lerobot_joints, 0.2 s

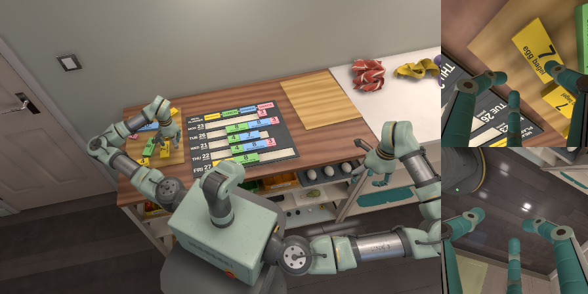R joints 115 62 -91 105 -124 136 -130, 428 -355 166, 0 0 -100, 56 -83 0, 48, tips 0 -54 147, 18 11 147, -19 10 147. L joints 94 89 -80 122 -127 126 106, 325 454 59, 1 0 -100, -45 89 -1, 48, tips 0 54 147, 18 -10 147, -18 -11 147. Torso joints 264. Base. Camera -220 -212 1041, 50 36 -79, 48 -87 -10
{"right_j1.pos": 115.5, "right_j2.pos": 61.9, "right_j3.pos": -91.3, "right_j4.pos": 105.0, "right_j5.pos": -123.6, "right_j6.pos": 136.0, "right_j7.pos": -129.8, "right_grip.pos": 34, "right_thumb_x.pos": 0.0, "right_thumb_y.pos": -53.9, "right_thumb_z.pos": 146.5, "right_index_x.pos": 17.7, "right_index_y.pos": 10.8, "right_index_z.pos": 146.8, "right_middle_x.pos": -18.7, "right_middle_y.pos": 10.4, "right_middle_z.pos": 146.8, "left_j1.pos": 94.2, "left_j2.pos": 88.5, "left_j3.pos": -80.4, "left_j4.pos": 121.6, "left_j5.pos": -127.3, "left_j6.pos": 126.1, "left_j7.pos": 106.2, "left_grip.pos": 34, "left_thumb_x.pos": 0.0, "left_thumb_y.pos": 54.1, "left_thumb_z.pos": 146.7, "left_index_x.pos": 17.7, "left_index_y.pos": -10.2, "left_index_z.pos": 146.8, "left_middle_x.pos": -17.8, "left_middle_y.pos": -10.9, "left_middle_z.pos": 146.8, "t1.pos": 263.7, "forward.pos": 0.0, "left.pos": 0.0, "turn_left.pos": 0.0}

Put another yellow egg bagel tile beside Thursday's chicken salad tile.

{"right_j1.pos": 115.4, "right_j2.pos": 61.8, "right_j3.pos": -91.4, "right_j4.pos": 104.9, "right_j5.pos": -123.6, "right_j6.pos": 136.0, "right_j7.pos": -129.9, "right_grip.pos": 34, "right_thumb_x.pos": 0.0, "right_thumb_y.pos": -54.1, "right_thumb_z.pos": 146.5, "right_index_x.pos": 17.9, "right_index_y.pos": 10.7, "right_index_z.pos": 146.8, "right_middle_x.pos": -18.3, "right_middle_y.pos": 10.3, "right_middle_z.pos": 146.7, "left_j1.pos": 93.1, "left_j2.pos": 92.5, "left_j3.pos": -80.4, "left_j4.pos": 120.4, "left_j5.pos": -128.0, "left_j6.pos": 125.7, "left_j7.pos": 107.6, "left_grip.pos": 33, "left_thumb_x.pos": 0.0, "left_thumb_y.pos": 53.5, "left_thumb_z.pos": 146.8, "left_index_x.pos": 17.9, "left_index_y.pos": -10.7, "left_index_z.pos": 147.3, "left_middle_x.pos": -18.3, "left_middle_y.pos": -11.0, "left_middle_z.pos": 146.9, "t1.pos": 263.7, "forward.pos": 0.0, "left.pos": 0.1, "turn_left.pos": 0.0}
